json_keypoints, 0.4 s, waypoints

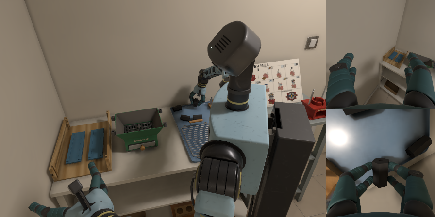R 321 -727 57, 26 -1 -97, 96 8 26, 29, tips 19 -22 131, 19 23 131, -19 23 131, -19 -23 131. L 368 392 490, 88 -43 -21, -43 -90 6, 112, tips 19 66 131, 19 -66 131, -19 -66 131, -19 66 131. Base. Camera 52 622 897, 30 -79 -54, -95 -32 -6
{"right": {"points": [289.1, -725.8, 172.9, 297.0, -729.3, 50.7, 344.0, -725.2, 63.4], "thumb": [18.7, -22.0, 130.6], "index": [18.6, 23.0, 130.7], "middle": [-18.6, 22.6, 131.2], "ring": [-18.6, -22.5, 130.8]}, "left": {"points": [262.3, 443.6, 515.6, 339.4, 332.4, 494.5, 395.8, 451.1, 486.1], "thumb": [18.6, 66.1, 131.0], "index": [18.6, -66.1, 131.0], "middle": [-18.6, -66.1, 131.0], "ring": [-18.6, 66.2, 131.0]}, "base": [0.0, 0.0, 0.000]}

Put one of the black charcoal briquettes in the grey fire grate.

{"right": {"points": [311.6, -681.1, 202.7, 333.3, -698.2, 84.7, 361.1, -680.3, 92.0], "thumb": [18.7, -16.7, 129.3], "index": [18.6, 15.6, 128.4], "middle": [-18.6, 13.4, 128.8], "ring": [-18.6, -14.4, 128.5]}, "left": {"points": [262.7, 443.9, 515.5, 339.7, 332.7, 494.4, 396.1, 451.4, 485.9]}}
